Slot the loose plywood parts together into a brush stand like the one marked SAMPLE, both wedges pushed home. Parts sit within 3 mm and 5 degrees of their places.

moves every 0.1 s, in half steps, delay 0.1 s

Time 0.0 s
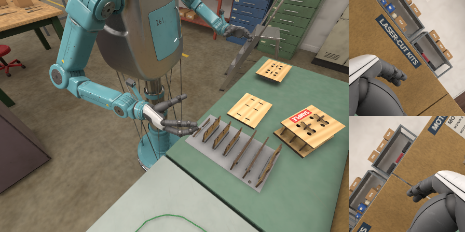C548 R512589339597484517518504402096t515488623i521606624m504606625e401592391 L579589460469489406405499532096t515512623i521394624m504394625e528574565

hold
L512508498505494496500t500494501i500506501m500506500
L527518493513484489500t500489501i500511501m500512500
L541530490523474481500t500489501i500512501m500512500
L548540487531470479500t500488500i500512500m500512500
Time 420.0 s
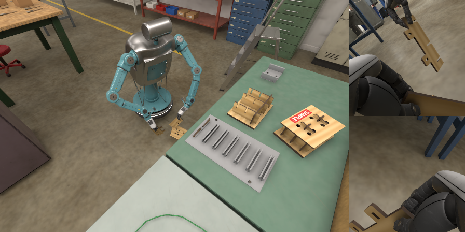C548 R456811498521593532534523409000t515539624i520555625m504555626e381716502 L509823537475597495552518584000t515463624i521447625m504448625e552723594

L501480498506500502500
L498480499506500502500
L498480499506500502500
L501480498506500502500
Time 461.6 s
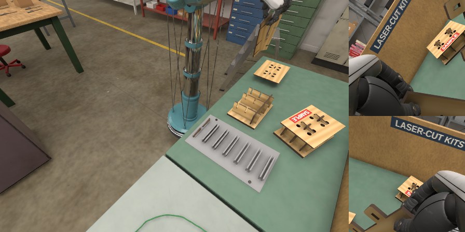C548 R606568451525590534566510426000t515539624i521554625m503555625e507544457 L638573497516599498448510585000t516462624i521446625m504448625e619548588

R566472518497492491500 L551444570485490519500
R566472518497492491500 L551446570487490518500
R563474518497492491500 L550444568487490518500
R560474515497492491500 L550444568485490519500
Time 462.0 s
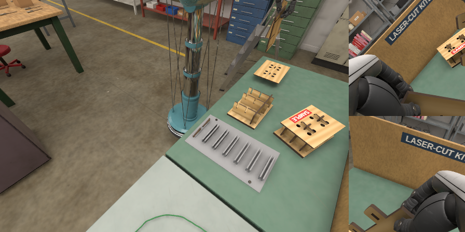C548 R620562455528590534571505430000t515539624i521554625m503555625e519542458 L648561511503599488441511580000t516462624i521446625m504448625e625543604

R555476515497494491500 L550446568485490519500
R541482511499496493500 L544452562488492517500
R525488507 L536458551490494512500
R511494503 L527470535493496510500
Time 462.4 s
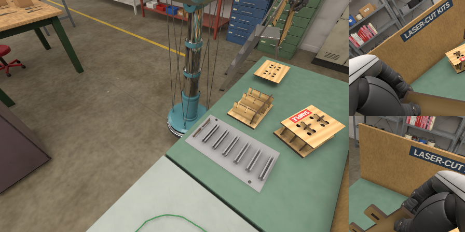C548 R631557458531588535574500433000t515539624i521554625m503555625e528539460 L658550525491597477434511574000t516462624i521446625m504448625e628535618

L516482520496496507500
L507492510
hold
R500500500
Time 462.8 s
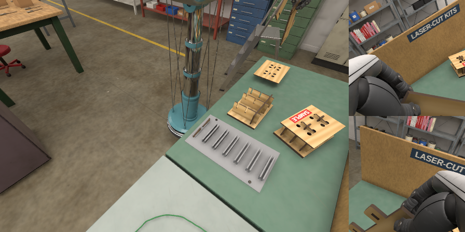C548 R633556458532588535574499433000t515539624i521554625m503555625e530539460 L661545530486595473432511572000t516462624i521446625m504448625e628532623

R500500500500498500500
hold
hold
hold
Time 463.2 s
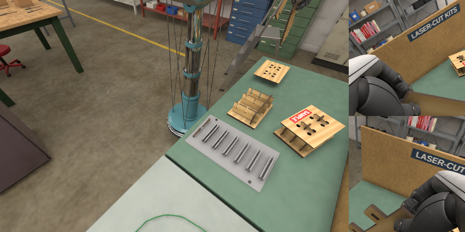C548 R633557458532588535575499434000t515539624i521554625m503555625e530539460 L661545530487595473432511572000t516462624i521446625m504448625e628532623

hold
hold
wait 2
B500498500
B501492500
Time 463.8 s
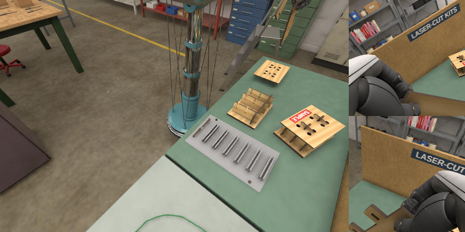C548 R633557458532588535575499434000t515539624i521554625m503555625e530539460 L661545530487595473432511572000t516462624i521446625m504448625e628532623

B502484500
R496500496 B504475501
B505467501
B506459501
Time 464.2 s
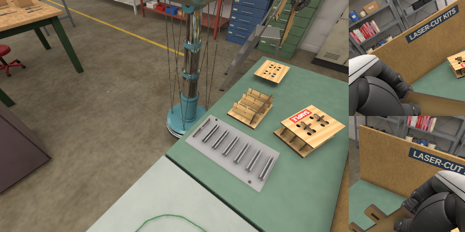C548 R630556454531588535575499434000t515539624i521554625m503555625e526539455 L658545526486595473432511572000t516462624i521446625m504448625e625532618

B506453501
B507447502
B508442502
B509438502
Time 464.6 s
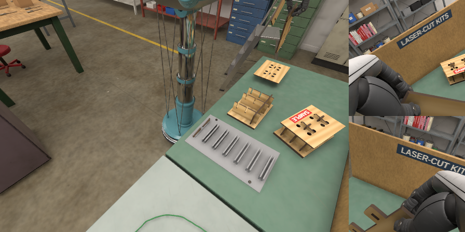C548 R618557437531588535575499434000t515539624i521554625m503555625e515539438 L646545509487595473431511572000t516462624i521446625m504448625e613532601

B510435502
B510433502
B510431502
B510431502
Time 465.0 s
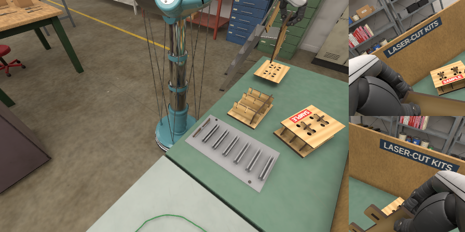C548 R602557413531588535576499435000t515539624i521554625m503555625e499539414 L630545485487595473431511571000t516462624i521446625m504448625e596532578

B510433502
Lt501481493i499510496m500508496 B509435501
B508438501
B508442502
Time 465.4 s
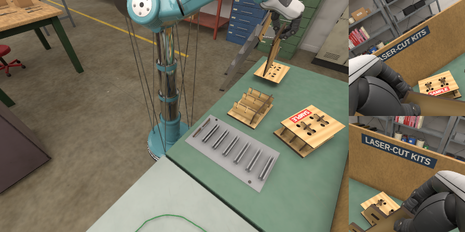C548 R586557389531588536576499435000t515539624i521554625m503555625e483539389 L613545461487595473430511571000t516462624i521446625m504448625e579532553

Li500511495m501507496 B508447502
B507453501
B506459501
B505467501
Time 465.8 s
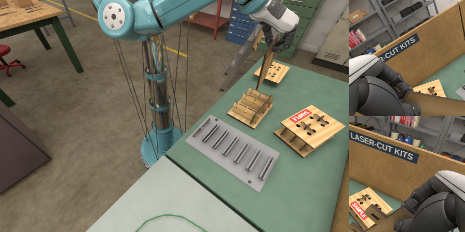C548 R573557369531588536576499435000t515539624i521554625m503555625e470539369 L600545441487595473430511571000t516462624i521446625m503448624e565532534

L503500503 B503475501
B502483500
B501492500
hold
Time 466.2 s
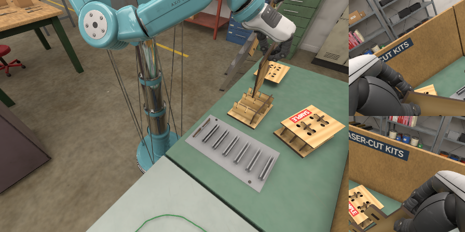C548 R566557359531588536577499436000t515539624i521554625m503555625e464539359 L594545431487595473430511571000t516462624i522446625m503448624e559532524

hold
hold
hold
hold
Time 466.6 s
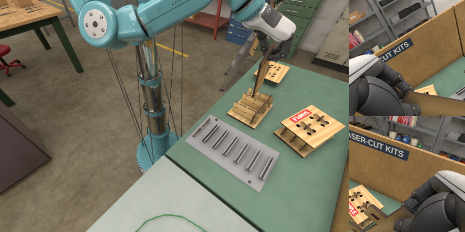C548 R567557360531588536577499436000t515539624i521554625m503555625e464539359 L594545432487595473430511571000t516462624i522446625m503448624e559532524

hold
R501506501e501510504 L501506501e501504501
R501516501e502522509 L501518501e504510504
R501528501e504536510 L500528500e505520506
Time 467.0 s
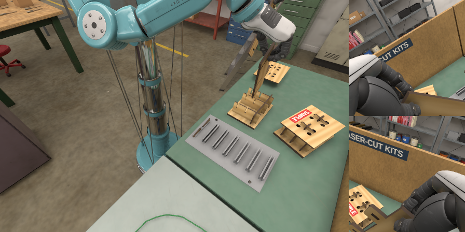C548 R567557359531588536576499436000t515539624i521554625m503555625e464539359 L594545431487595473430511571000t516462624i522446625m503448624e559532524

R500538500e504544510 L500536500e504530504
R499548499e501550510 L500546500e501538504
R499556499e499552511 L500556500e498540507
R500550500e501550510 L500552500t500481492i499510496e500540506
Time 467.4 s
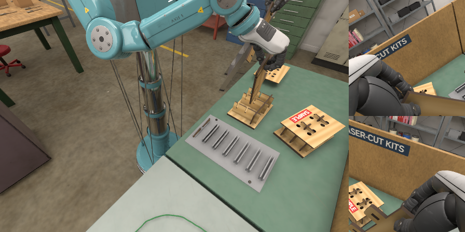C548 R567565359531588536577499436000t515539624i521554625m503555625e464548361 L594553431487595473430511571000t516462624i522446625m503448624e559538525

R501542501e501546507 L500544500e503538503
R501540501e502544506 L500540500e503538503
R500542500e501544504 L500542500e501538501
R497542500e501544504 L500540500e503538503
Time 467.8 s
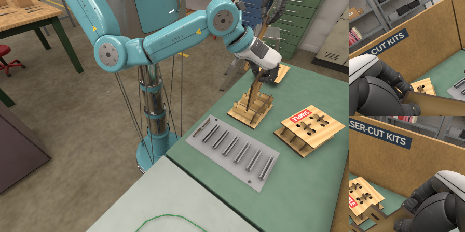C548 R567575359531588536577499436000t515539624i521554625m503555625e464558363 L594564432487595473430511571000t516462624i522446625m503448624e559547526

R499542501e501544504 L500540500e503538503
R500542500e501544504 L500542500e501538501
R500540500e501544504 L500540500e501538501
R500540500e502544506 L500540500e503538503
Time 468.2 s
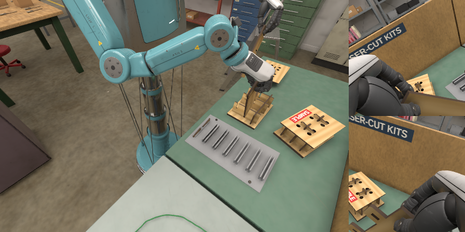C548 R567583359531588536577499436000t515539624i521554625m503555625e464568364 L594572431487595473430511571000t516462624i522446625m503448624e560555526

R500540500e502544506 L500540500e503538503
R500540500e503544503 L500542500e503538503
R500542500e503544503 L500542500e503538503
R500542500e502544506 L500542500e503538503
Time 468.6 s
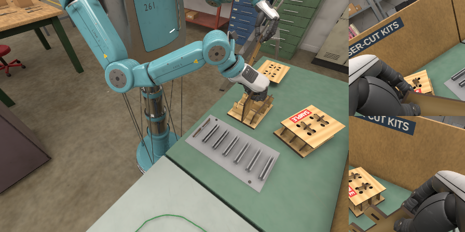C548 R567593359531588536577499436000t515539624i521554625m503555625e465577365 L594582431487595473430511571000t516462624i522446625m503448624e560563527

R500538500e504544504 L500538500e503536503
R500540500e504544504 L499540501e503536503
R500538500e504544504 L500538500e505534503
R500532500e507544505 L500532500e508532503
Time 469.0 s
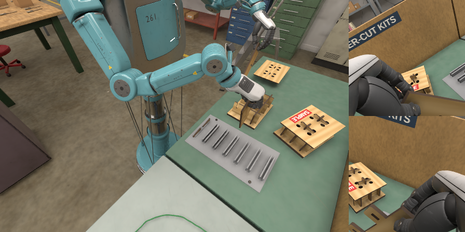C548 R567602359531588536576499436000t515539624i521554625m503555625e465586366 L594590432487595473430511571000t516462624i522446625m503448624e561571527

R500520500e507532505 L500518500e507522502
Re504516504 Le504508502
hold
hold
